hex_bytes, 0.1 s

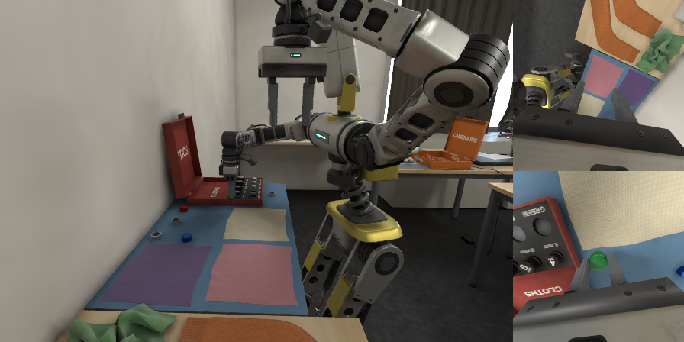R -94 387 1014, -1 100 0, -3 0 -100, 31. L 61 54 522, 0 100 0, -99 0 -14, 50. Base. Camera 466, 0 28 96, 100 0 0

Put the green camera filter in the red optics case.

8C57997F5800800800C568008008008008008008C9800800800
